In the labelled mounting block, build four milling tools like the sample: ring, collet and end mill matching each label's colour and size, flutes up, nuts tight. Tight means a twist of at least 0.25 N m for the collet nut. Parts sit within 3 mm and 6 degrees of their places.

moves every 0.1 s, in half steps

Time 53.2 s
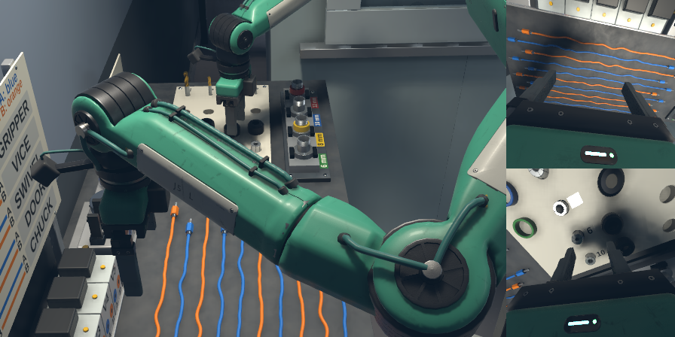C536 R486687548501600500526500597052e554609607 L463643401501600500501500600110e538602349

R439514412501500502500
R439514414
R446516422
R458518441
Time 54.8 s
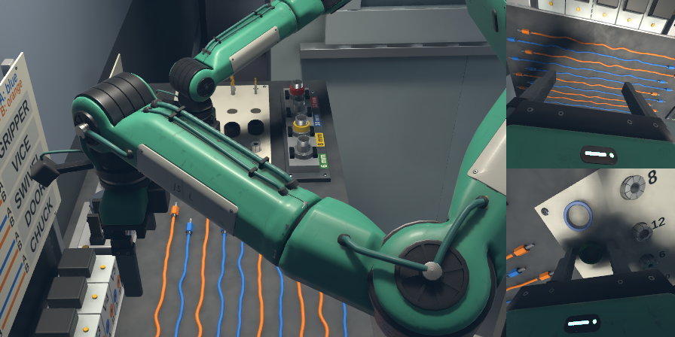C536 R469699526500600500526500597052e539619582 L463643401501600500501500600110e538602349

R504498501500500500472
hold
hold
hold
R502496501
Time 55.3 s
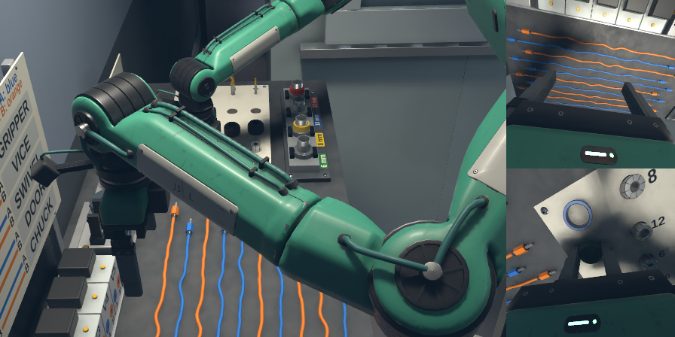C536 R469699526500600500526500597035e539619582 L463643401501600500501500600110e538602349

R509474502
R522454504e502482527
R558450512
R591460519
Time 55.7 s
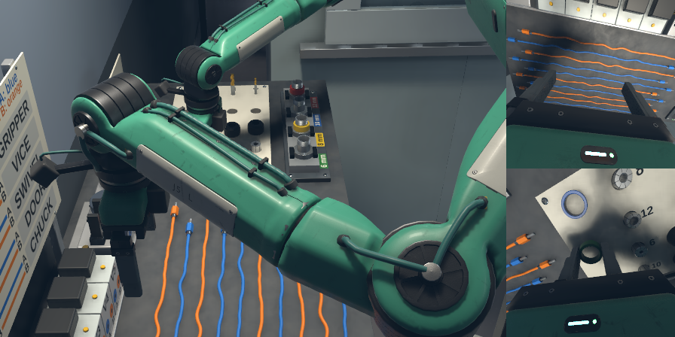C536 R474692527500600501526499597035e542616589 L462643401501600500501500600110e538602349

R609472522
R613478523
R613482523
R612482521e556480557
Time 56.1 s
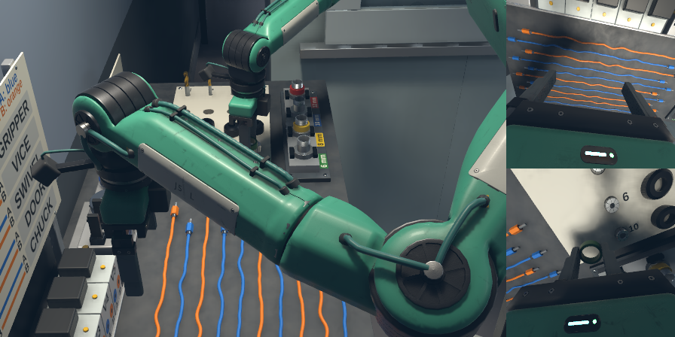C536 R497686531499600501526500597035e555614602 L463643401501600500501500600110e538602349

R612482521
R608482521
R587490518
R562498513
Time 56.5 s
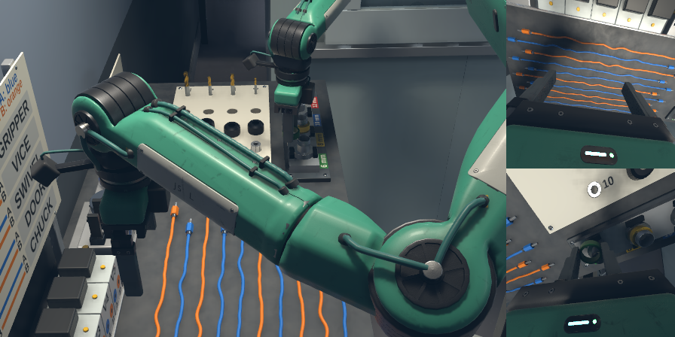C536 R518683536499600500526500597035e567609613 L463643401501600500501500600110e538602349

R533502507
hold
hold
hold
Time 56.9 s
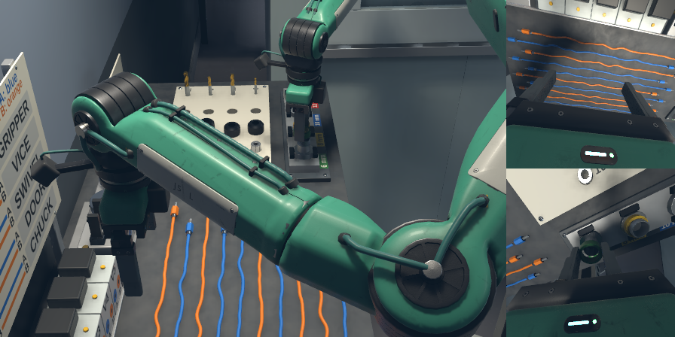C536 R522684537500600501526500597035e569609614 L462643401501600500501500600110e538602349

hold
R506502498
R508506500
R508510500
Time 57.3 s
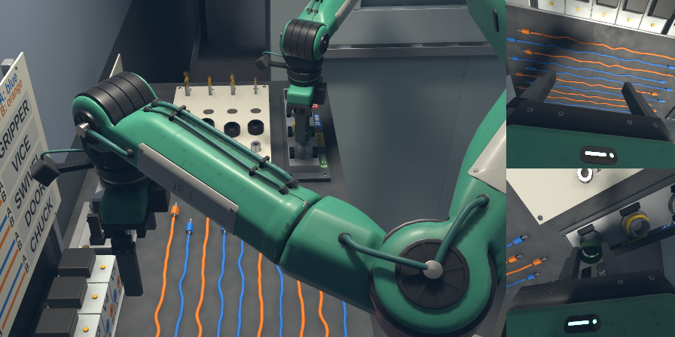C536 R523684536500600500526500597035e570609614 L463643401501600500501500600110e538602349

R506510500
R504510499
R502510499
R502510499
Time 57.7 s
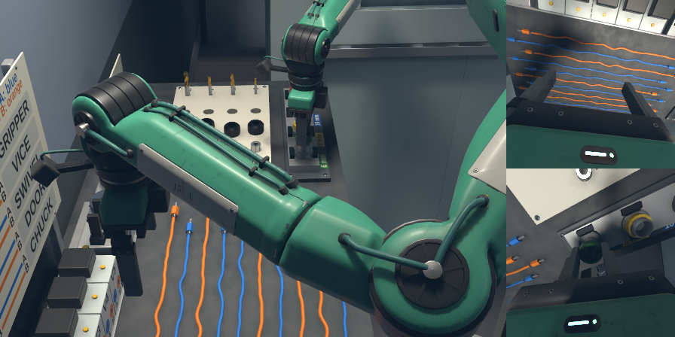C536 R523687536500600501526499597035e570610614 L463643401501600500501500600110e538602349

R502510499
R502510499
R502510499
R502510499
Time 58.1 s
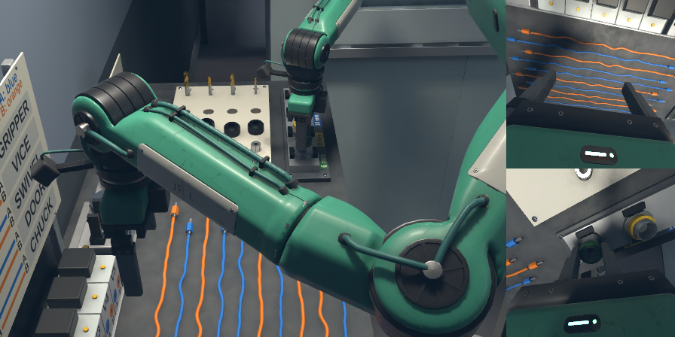C536 R523689536500600501526499597035e570611613 L463643401501600500501500600110e538602349

R502510499
R502510499
R502510499
R502510499
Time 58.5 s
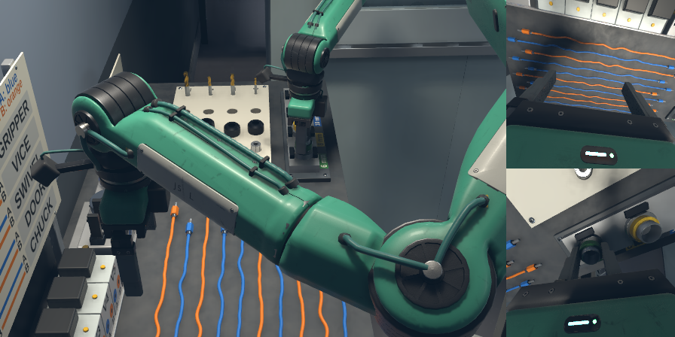C536 R523692536500600501526499597035e571612613 L463643401501600500501500600110e538602349

R502508499
R502504501
hold
hold
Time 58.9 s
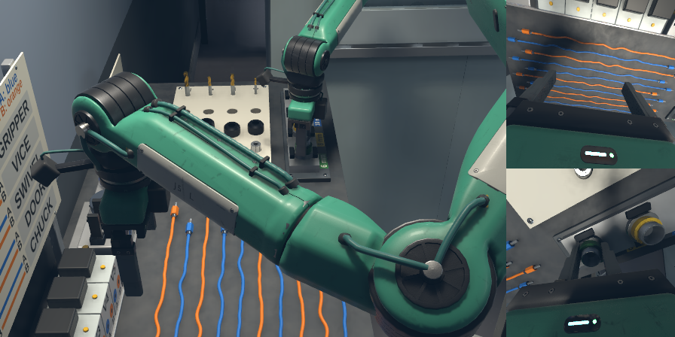C536 R524693536500600500526500597035e571612612 L463643401501600500501500600110e538602349

R502500499500500500513
hold
hold
hold
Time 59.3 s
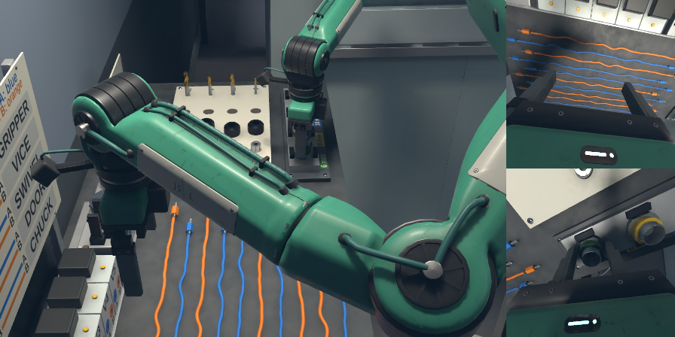C536 R524693536500600500526500597048e571612612 L463643401501600500501500600110e538602349

R500498500500500500504
R496480499
R485460498
R455460494e464490492
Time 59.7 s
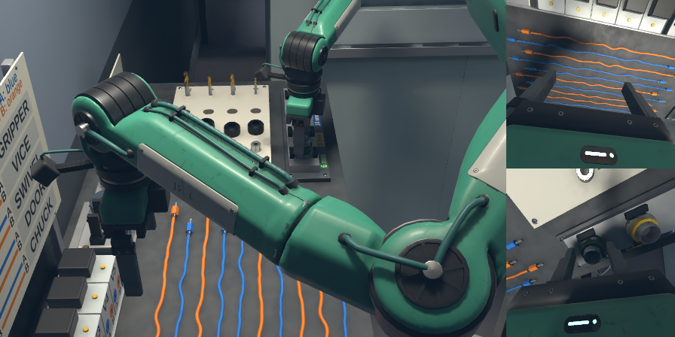C536 R522689536500600500526500597052e570611613 L463643401501600500501500600110e538602349

R424472489
R402490487
R399502488
R400506487
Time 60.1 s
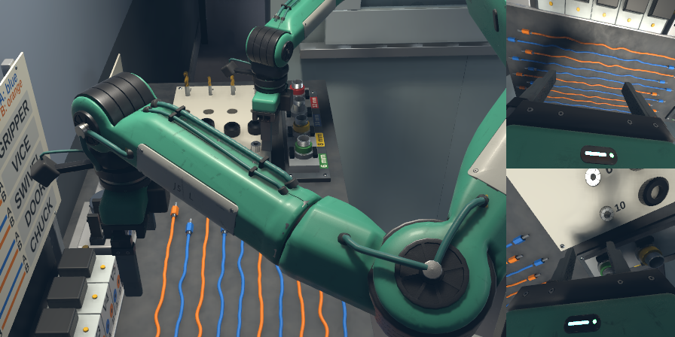C536 R503686534500600500526500597052e559613606 L462643401501600500501500600110e538602349

R402506487
R403508489
R400508487
R400508487e437500441
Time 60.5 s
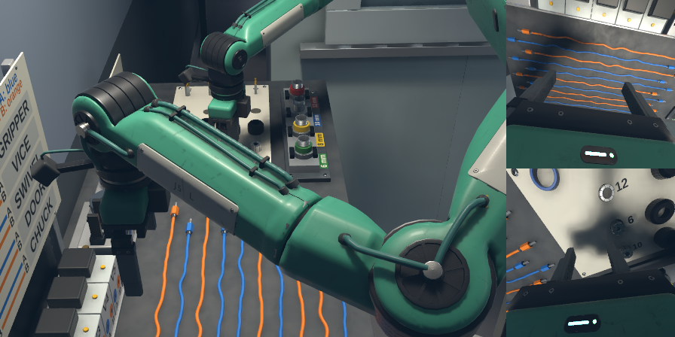C536 R482689531501600500526500597052e547615595 L463643401501600500501500600110e538602349

R400508487e436496437
R403508489e439496432
R409508489e444496431
R429512492e455496440
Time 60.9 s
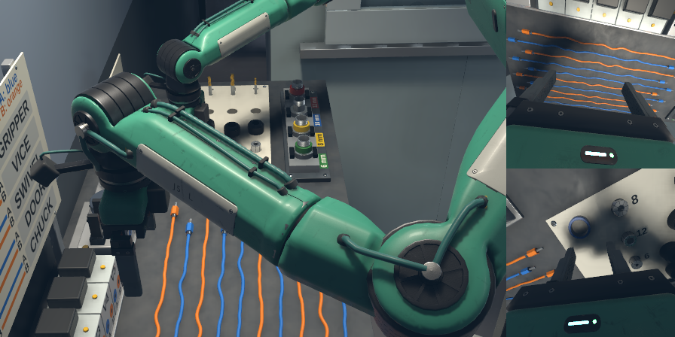C536 R461691529501600500526500597052e535614582 L462643401501600500501500600110e538602349

R455514494
R481510499
hold
hold
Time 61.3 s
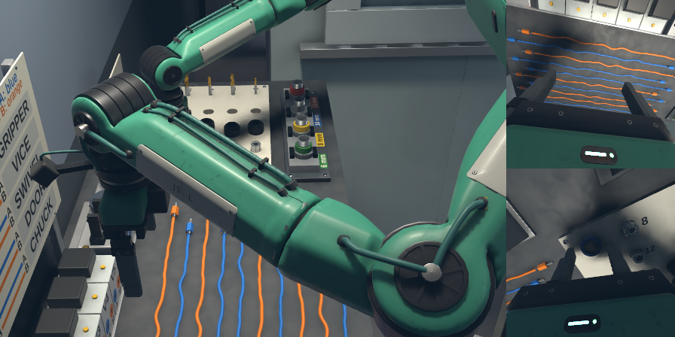C536 R455693528500600500526500597052e531614576 L463643401501600500501500600110e538602349

R502498501
R501500502
R500514500
R502528501
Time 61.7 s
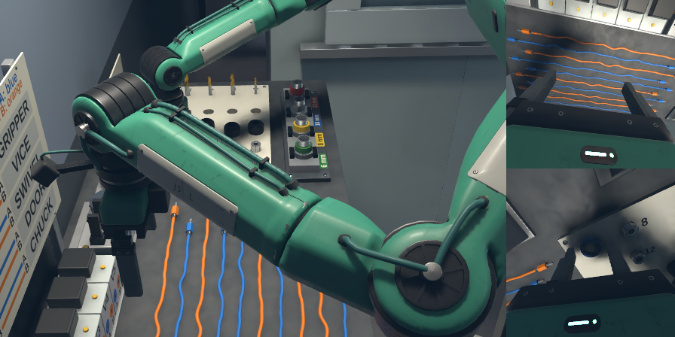C536 R454694528500600500526500597052e531614576 L463643401501600500501500600110e538602349

R504528501
R502516501
R502506501
R502502501
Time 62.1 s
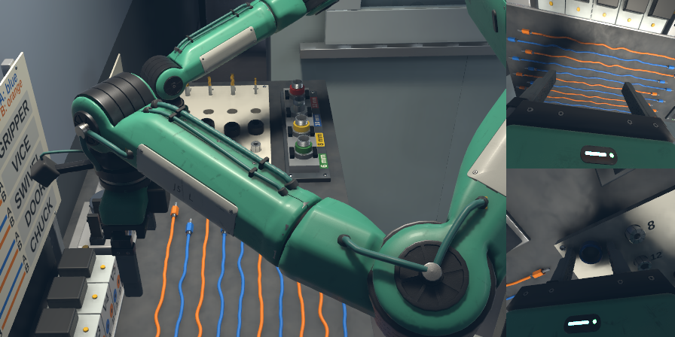C536 R454699528500600500526500597052e531616574 L463643401501600500501500600110e538602349

hold
R502498501500500500472
hold
hold
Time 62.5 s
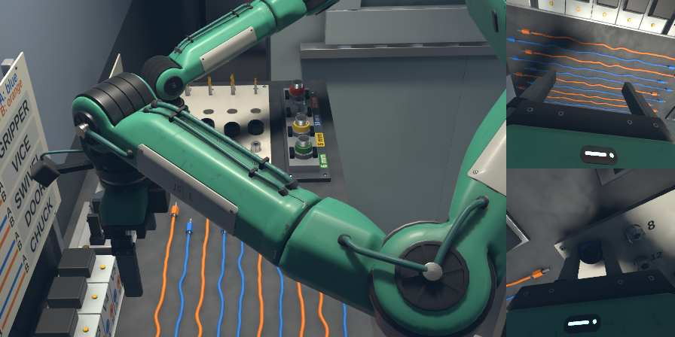C536 R454699528500600500526500597035e531616574 L463643401501600500501500600110e538602349

hold
R505488503
R510466505
R529454521
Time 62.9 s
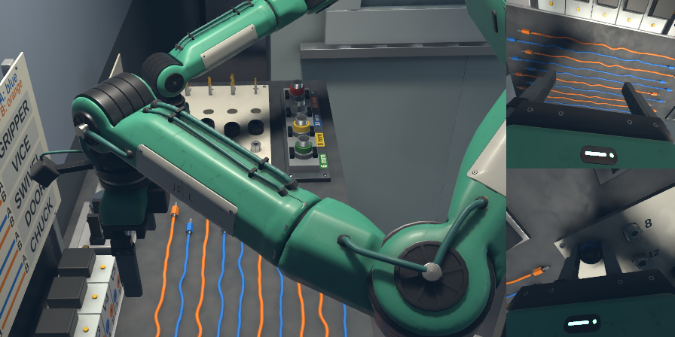C536 R455696529500600500526500597035e532615576 L462643401501600500501500600110e538602349

R556458542
R580472560
R588480566e559484587
R590486565
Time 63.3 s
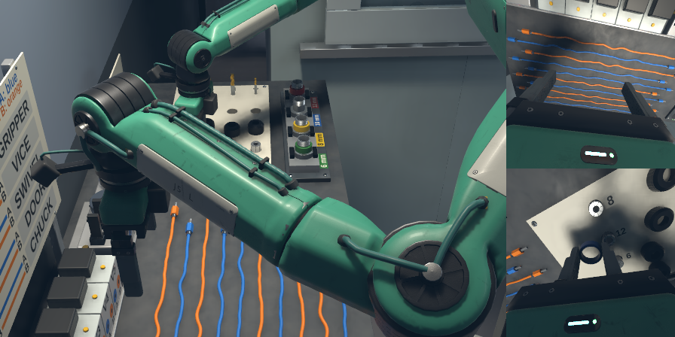C536 R469689539499600500526500597035e543613593 L463643401501600500501500600110e538602349

R587488564
R587488564
R586488565
R587488564
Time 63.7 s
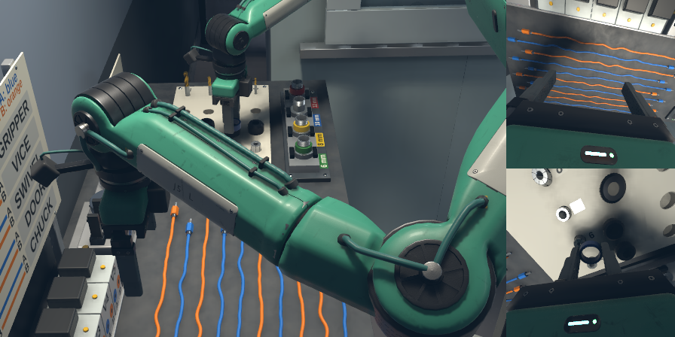C536 R487687553500600500526500597035e558607610 L463643401501600500501500600110e538602349

R587488564
R587488564
R587488562
R587488562
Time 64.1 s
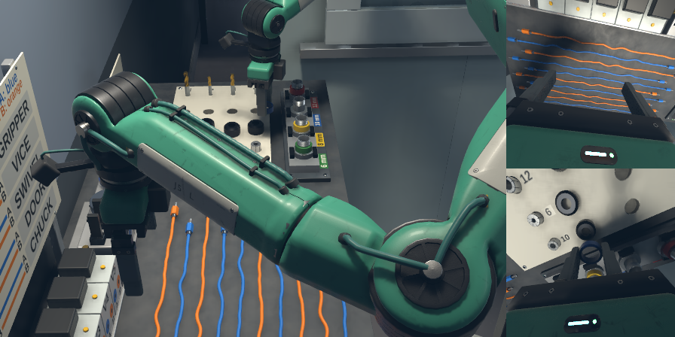C536 R505684566500600500526500597035e573598622 L463643401501600500501500600110e538602349

R585488563
R574492553
R555498540
R534502523
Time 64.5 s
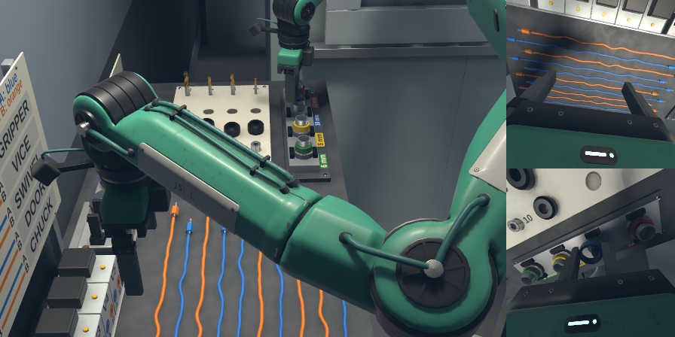C536 R520683578500600500526500597035e584586630 L463643401501600500501500600110e538602349

R515502510
R504500501
hold
hold
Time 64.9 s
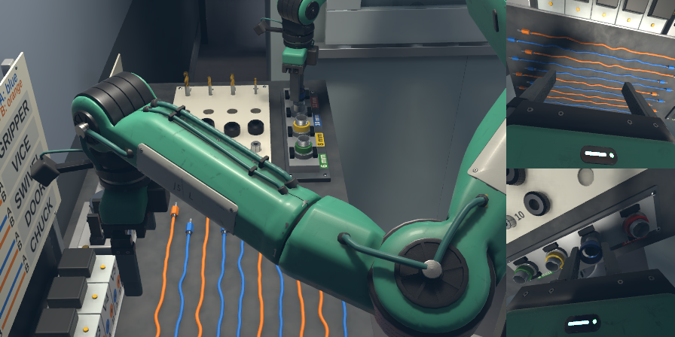C536 R522684579500600500526500597035e586584631 L462643401501600500501500600110e538602349

R504500499
R506504500
R508508500
R506508500
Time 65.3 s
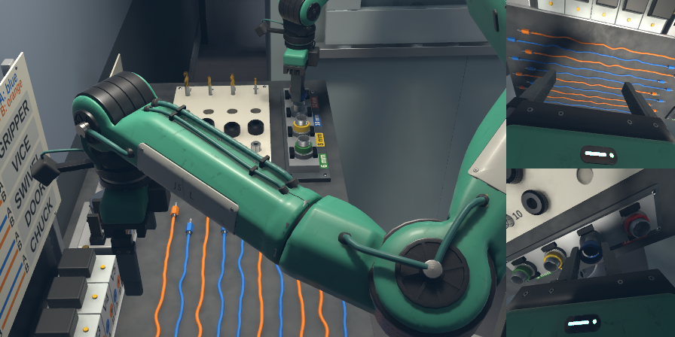C536 R523685579500600500526500597035e586584631 L463643401501600500501500600110e538602349

R504508499
R504510499e491504496
R504510499
R501508498
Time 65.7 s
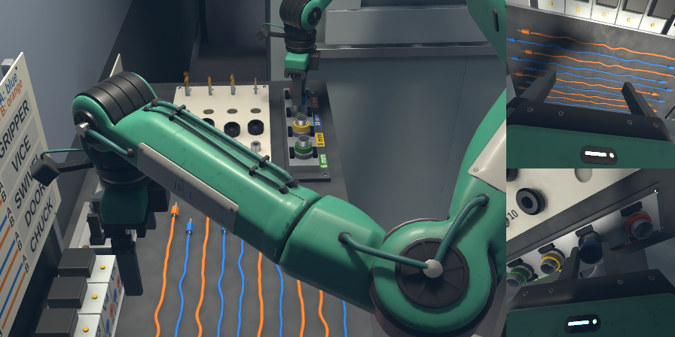C536 R523687579500600500526500597035e585585631 L463643401501600500501500600110e538602349

R501510498
R502510499
R502510499
R502510499
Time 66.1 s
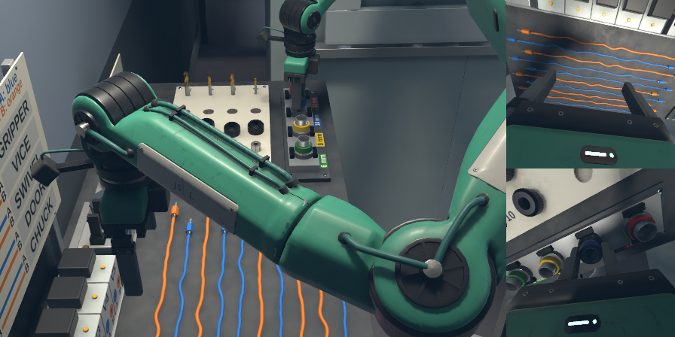C536 R523689579500600500526500597035e585586630 L463643401501600500501500600110e538602349

R502510499
R502510499
R502510499
R502510499
